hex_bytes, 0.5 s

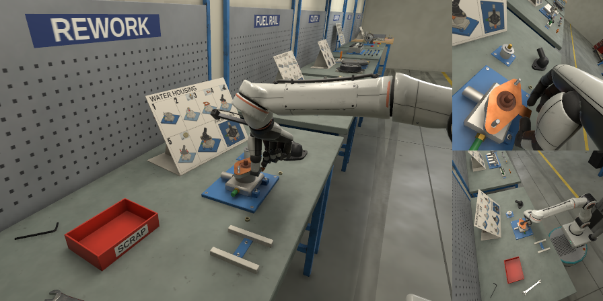R 110 436 777, 0 100 0, 48 0 88, 14, tips 25 41 155, 25 92 157, 9 61 106, -14 57 94, -30 56 85. Base. Camera 1396, 0 43 90, 100 0 0

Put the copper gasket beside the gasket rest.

800800800800800800F198038217FA810799802800800800800800800800800800800800800
